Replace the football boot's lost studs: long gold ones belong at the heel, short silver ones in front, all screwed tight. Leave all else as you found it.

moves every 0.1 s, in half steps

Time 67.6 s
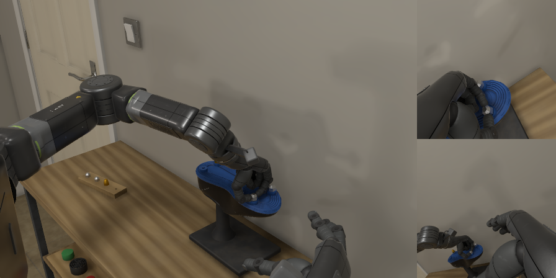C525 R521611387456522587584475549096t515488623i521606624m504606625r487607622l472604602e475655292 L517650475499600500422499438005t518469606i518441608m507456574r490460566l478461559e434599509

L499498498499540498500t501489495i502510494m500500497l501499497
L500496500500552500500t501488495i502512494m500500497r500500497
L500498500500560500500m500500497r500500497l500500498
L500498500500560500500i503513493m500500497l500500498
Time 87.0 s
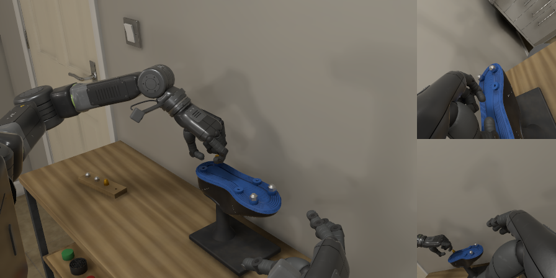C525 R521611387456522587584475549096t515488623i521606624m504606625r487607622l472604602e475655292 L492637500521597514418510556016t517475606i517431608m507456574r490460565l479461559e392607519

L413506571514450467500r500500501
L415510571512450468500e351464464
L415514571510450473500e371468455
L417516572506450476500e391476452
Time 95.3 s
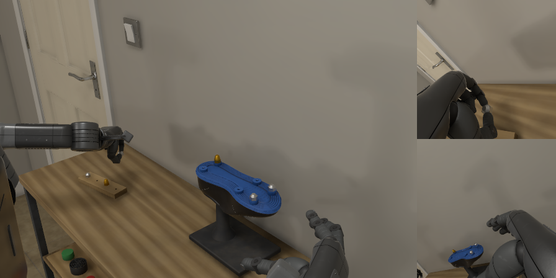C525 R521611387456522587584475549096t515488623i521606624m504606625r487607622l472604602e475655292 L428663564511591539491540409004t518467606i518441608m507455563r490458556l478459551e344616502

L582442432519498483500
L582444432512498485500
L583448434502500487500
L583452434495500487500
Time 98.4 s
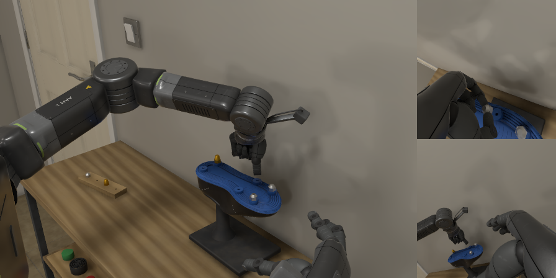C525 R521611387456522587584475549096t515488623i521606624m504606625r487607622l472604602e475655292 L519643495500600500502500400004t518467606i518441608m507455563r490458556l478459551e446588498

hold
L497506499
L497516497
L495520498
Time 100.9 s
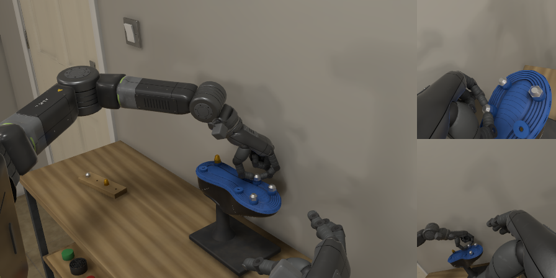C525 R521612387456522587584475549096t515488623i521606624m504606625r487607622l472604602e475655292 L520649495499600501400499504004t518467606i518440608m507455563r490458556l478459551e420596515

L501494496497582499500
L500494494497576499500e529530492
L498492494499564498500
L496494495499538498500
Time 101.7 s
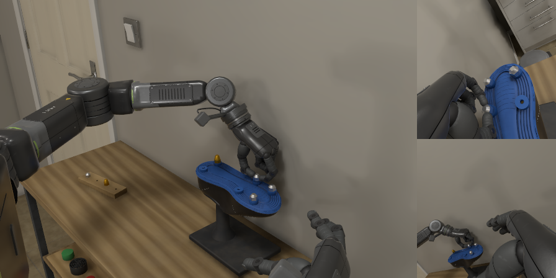C525 R521611387456522587584475549096t515488623i521606624m504606625r487607622l472604602e475655292 L521649495500600500419500559004t517467606i519441608m507455563r490457556l478459551e425602513

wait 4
L497496497500498500500t500498499i500504498
L497494497501494502500t500499500i500501500
L495492498501484502500t500501500i500499500
L497492499500472500500t500502500i500498500
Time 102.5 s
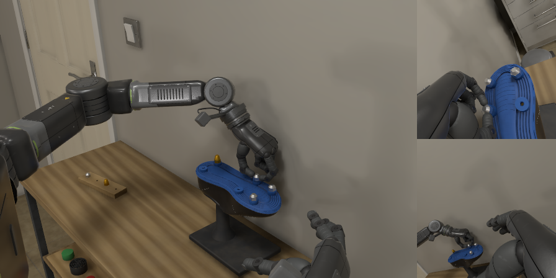C525 R521611387456522587584475549096t515488623i521606624m504606625r487607622l472604602e475655292 L520648495499600500415500553006t516468607i518439609m507455563r490457556l478459551e425601513

L497494499500450500500t500503499i500498499
L496498501502430499500t500503500i500497500
L496498499502418499500i500497500
L497498499500414500500i500497500m500500501r500500501
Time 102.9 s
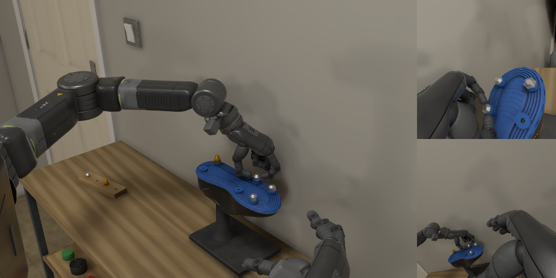C525 R521611387456522587584475549096t515488623i521606624m504606625r487607622l472604602e475655292 L520648495499600500400499507010t516471606i518436608m507455563r490457556l478459551e420599515

L497498499500412500500t500501500
L497500499500406500500m500501504r500501502l500501502
L497500497502400499500t501500500m500501506r500503504l501502505
L497498497502398499500t501500500i499500500m500501507r500502506l500501504
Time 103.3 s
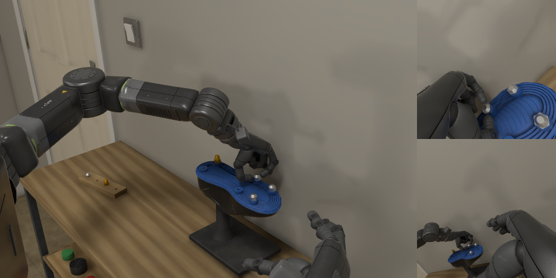C525 R521611387456522587584475549096t515488623i521606624m504606625r487607622l472604602e475655292 L520649495499600500416499445011t517471606i518435608m507456568r490459559l478460554e424596513

L497498497502398499500m500500506r500501504
L497500499500396500500m499500504l500500502
L497500497500400500500m499500503r500500502e577488453
L496500495501414502500
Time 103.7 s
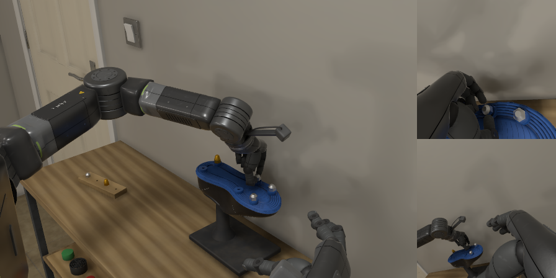C525 R521612387456522587584475549096t515488623i521606624m504606625r487607622l472604602e475655292 L520649495501600499470500405011t517471606i517435608m506456573r490460563l478460557e438595506

L494498496501436502500m500500501r500500502l501500502
L495498498501464502500r500500502
Lr500500502
Lr500500502l500500501
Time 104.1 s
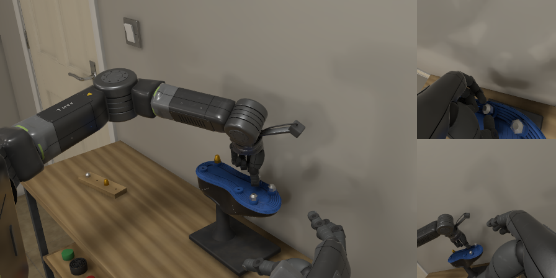C525 R521611387456522587584475549096t515488623i521606624m504606625r487607622l472604602e475655292 L519649494500600500492500400011t517471606i517435608m506457574r490460565l479460558e445594501

hold
hold
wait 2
L499500498
hold
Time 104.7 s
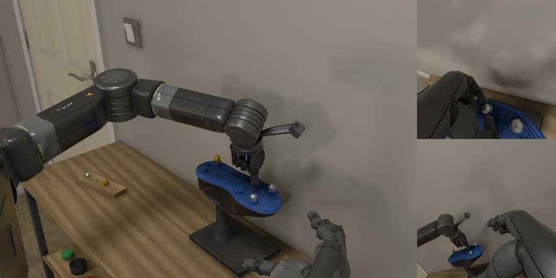C525 R521611387456522587584475549096t515488623i521606624m504606625r487607622l472604602e475655292 L519649494500600500492500400011t517471606i517435608m506457574r490460566l478460559e445594501

L499498498
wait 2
L498496501500502500500t500499500i500502500
L498496501500504500500t500497500i500501499
L498498501500506500500t500497499i500503498r500500499
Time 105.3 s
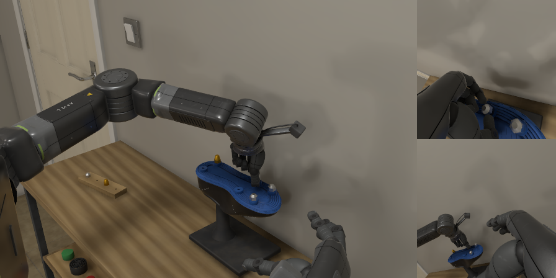C525 R521611387456522587584475549096t515488623i521606624m504606625r487607622l472604602e475655292 L519649494500600500491500400010t517470606i517435608m506457574r490460566l478460559e445594501

L498498501500506500500t500499500i500503500r501500500
L498498501500506500500i500501500r501500500
L498498501500514500500t501497499i501504499m500500499r500500499l501500499e490490508
L499498503500546500500t500499500i500502500m500500501r499500500l500500501
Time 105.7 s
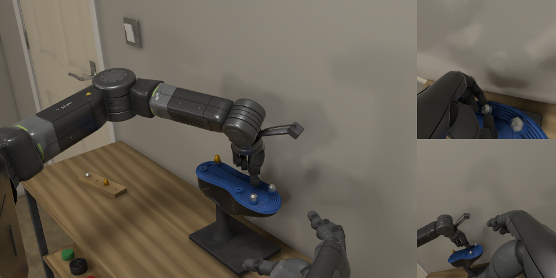C525 R521611387456522587584475549096t515488623i521606624m504606625r487607622l472604602e475655292 L520649494500600500485500401007t518469606i518437607m506457574r491460566l479460559e443594502

L499498503500580500500i500501500
L499496503499600498500t500497499i500503499m500500499r500500499l500500499
L499496503499606498500t500492496i501507496m500500497r500500497l501500497e420508543
L501498502499606498500i502508496
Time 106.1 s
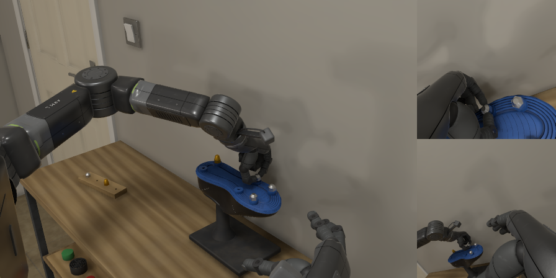C525 R521611387456522587584475549096t515488623i521606624m504606625r487607622l472604602e475655292 L520649495499600500430499428004t518467606i518440607m506457573r490460565l479460558e430595510

L500496500499606498500t501491496i502508496m500500497r500500497l501500497
L500496500499600498500i501508497m500500497r500500497
L502496499499592498500m500500497l500500498
L502496499499588498500m500500497r500500497l500500498
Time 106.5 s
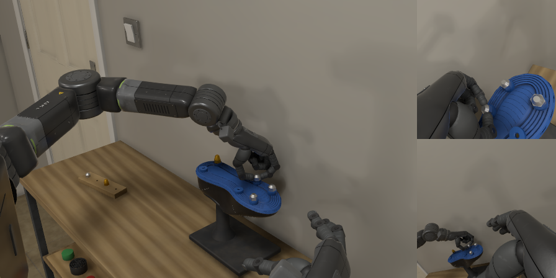C525 R521611387456522587584475549096t515488623i521606624m504606625r487607622l472604602e475655292 L520649495499600500401499489004t517467606i518440607m506457569r490460561l479460555e421598515

L502496499497588499500t501493497i501507497m500500497l500500498
L501498497497586499500t501494497i501505497m500500497r500499497l500499498
L501498497499578498500t501495498i501504498m500500497l500499498e526514491
L501496497499562498500t501496498
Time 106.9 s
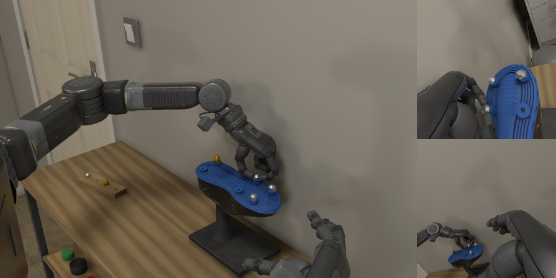C525 R521611387456522587584475549096t515488623i521606624m504606625r487607622l472604602e475655292 L521649495500600500411500545004t518467606i518440607m506457565r490459558l479460553e423602514

L499496498500536500500i501503499m500499498r500499499l500499499
Li500503499
Lt500497499r499498499
Lt500498499i500501499m500500501r499499500l500500501
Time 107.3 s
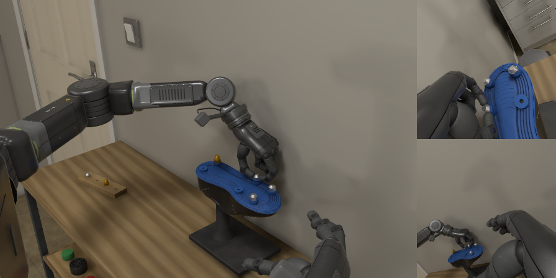C525 R521611387456522587584475549096t515488623i521606624m504606625r487607622l472604602e475655292 L521649495500600500419500559005t518467606i518440608m506456563r490458557l478459552e426602513

Lm500500502r500500501
L499498498500498500500t500499500i500501500m500500501
L499498498500496500500t500501500i500501500m500500499r501500500l500500499
L499494498500488500500i500499500r500500499
L497492499500478500500t500502500i500498500
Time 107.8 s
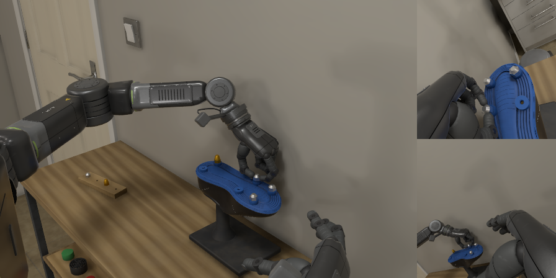C525 R521611387456522587584475549096t515488623i521606624m504606625r487607622l472604602e475655292 L521649495500600500417500556006t518468607i518439608m506456564r491458557l478459552e425602513

L497492499500456500500t500502500i500497500
L496494499500432500500t500503500i499497500
L496496499500418500500i500497500m500501504r500501502l501502502e477472508
L496496499500414500500i500498500m500500506r500501506l501502503
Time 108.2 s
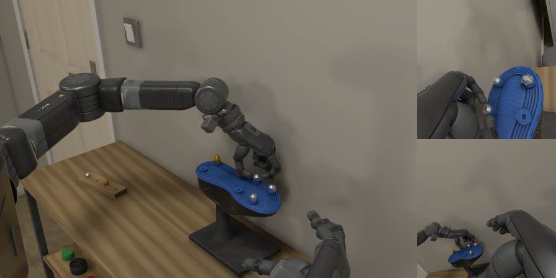C525 R521611387456522587584475549096t515488623i521606624m504606625r487607622l472604602e475655292 L520648495499600500402499518010t518471607i518436608m506456564r490459557l478459552e421599515

Re500502500 L497498497500412500500t499500500i500499500m500499507l501501505e506490498
L499498496500406500500m500500506l500500504
L497500499500400500500m500500505r500500502l500500502
L497498499502396499500r500500502l500500502
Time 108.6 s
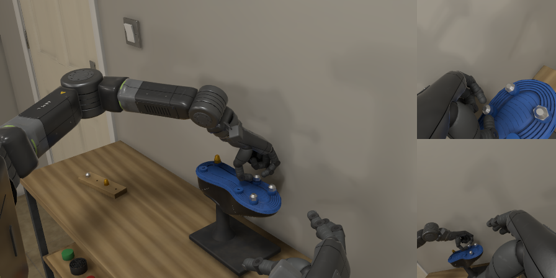C525 R521611387456522587584475549096t515488623i521606624m504606625r487607622l472604602e475655292 L520649495499600499410499456011t517471607i518435608m506456572r490459563l478460557e424597513

L497500497502392499500m500500502r500500502
L497500497502392499500r500500502l500500502
L497500497501394502500r500500502e582484450
L494500496501408502500
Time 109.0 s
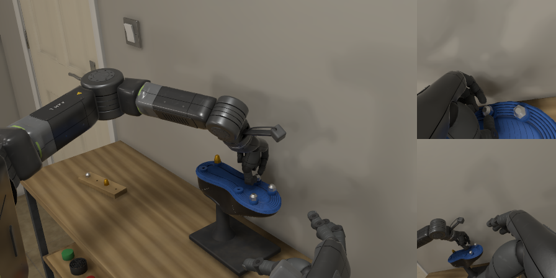C525 R521611387456522587584475549096t515488623i521606624m504606625r487607622l472604602e475655292 L520649495500600499462500407011t517471607i518435608m506456574r490460565l478461559e438595506

L494498496501426502500l501500501
L495502498501456502500
L497500499501482502500
hold
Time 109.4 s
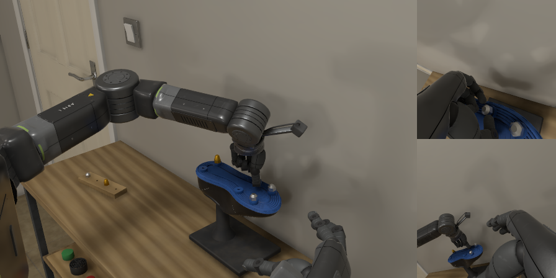C525 R521611387456522587584475549096t515488623i521606624m504606625r487607622l472604602e475655292 L520649495500600500497500400011t517471607i518435608m506456574r490460566l479461559e446595500

hold
hold
L497498499500502500500t500495500i500505500
L497498499500504500500t500497499i500502499
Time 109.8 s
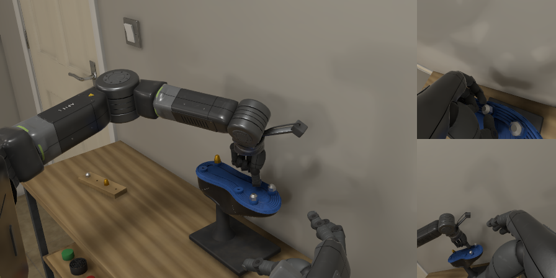C525 R521611387456522587584475549096t515488623i521606624m504606625r487607622l472604602e475655292 L519649494500600500496500400008t517469607i518437608m506456574r490460566l479461559e446595500

L498498501500506500500t500499500i500502500
L498498501500506500500t500501499i500501499
L498498501500506500500t501497498i501505498m500500498r500500498l500500499
L498498501500514500500t501493497i502508497m500500497r500500497l500500497
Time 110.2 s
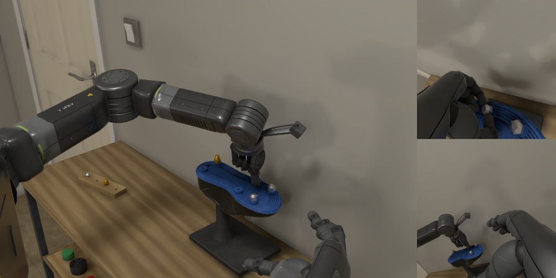C525 R521611387456522587584475549096t515488623i521606624m504606625r487607622l472604602e475655292 L519649494499600500491500400005t518468605i518440606m506456573r490460565l479460559e445595501

L498498501500548500500t501492497i502508497m500500497e465490527
L499496503500582500500t501492497i501507497m500500497r500500497
L499498503497602499500t502491497i501508497m500500497r500500497l501500498
L501498502497608499500m500500497l501499498
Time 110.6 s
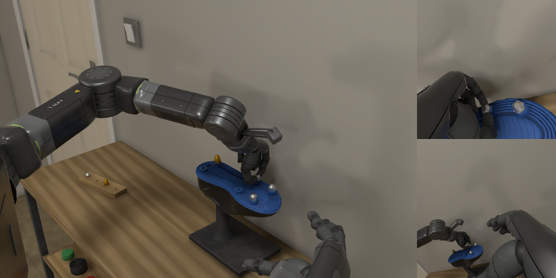C525 R521611387456522587584475549096t515488623i521606624m504606625r487607622l472604602e475655292 L520649495499600500440499420004t517467606i519440607m506456569r490460562l479460556e435594508

L501498502500610500500m500500497r500500497l501499498e426514541
L502500499500608500500t501493497i501506497m500500497r500500497l500500498
L502500499499602498500t501495497i500505497m500500497l500500498
L501500497499596498500t501496498i500504498m500500497r499499497l500500498
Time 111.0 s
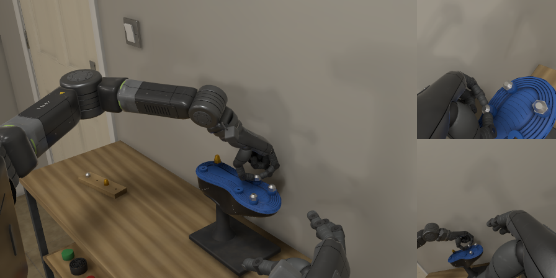C525 R521611387456522587584475549096t515488623i521606624m504606625r487607622l472604602e475655292 L520649495499600500402499480004t517467606i518440607m506456565r491460559l479460553e422597514

L499498498499590498500t501497498e487512507
L501498497497588499500i501503499m500499498l500499499
L501498497499584498500m500499500r500498499
L501498497499578498500
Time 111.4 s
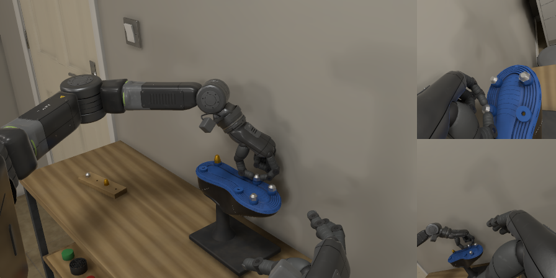C525 R521611387456522587584475549096t515488623i521606624m504606625r487607622l472604602e475655292 L521649495500600500408500538004t518467606i519440607m506455564r490458557l479459552e422600514

L501498496500566500500r500499500
L499498496500540500500
hold
hold
